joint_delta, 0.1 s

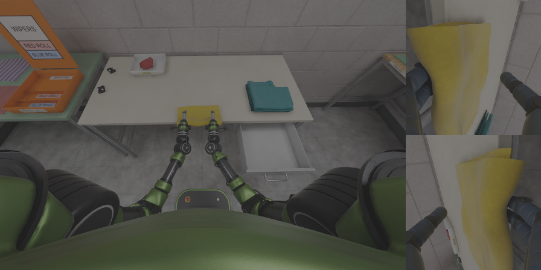R joints -29 -6 91 -121 -33 -60, 607 -60 843, 88 0 -47, -47 0 -88, 73, tips 0 -45 146, 12 44 147, -12 46 147. L joints -20 -9 94 -132 -27 -50, 607 111 842, 88 -1 -47, 47 0 88, 74, tips 0 46 146, 12 -45 147, -12 -45 147. Torso joints 588. Base. Head 0 62. Camera 97 0 1575, 47 0 -88, 0 -100 0

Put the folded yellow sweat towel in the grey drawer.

R499500495494496507491t500505500i500495500m500497500 L499498497493496508492t500497500i500505500m500505500 B500500500 E500500
